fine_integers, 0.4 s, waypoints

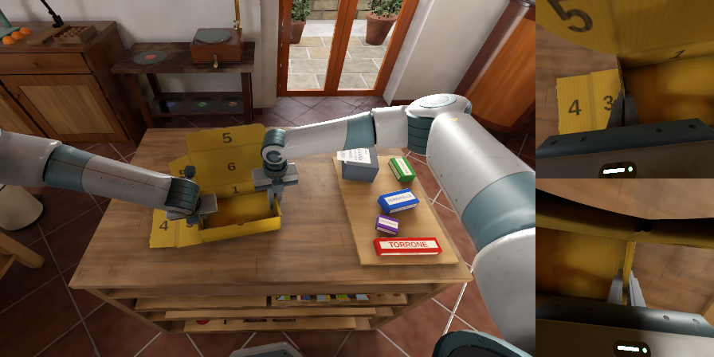R 588 -104 21, 1 0 -100, 5 -100 1, 9. L 580 135 19, 40 2 -92, 5 -100 0, 2. Base. Head -9 49. Camera 126 -13 688, 65 -10 -75, -15 -99 0
58805,-10420,2071,31357,809,206,889,58029,13512,1864,-30645,-776,-6328,243,0,0,0,-1503,8507

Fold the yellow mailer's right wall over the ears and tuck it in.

58886,-10416,1623,31449,812,26,2,57968,14050,3424,-30655,-780,-6051,4043,0,6,5,-1515,8498
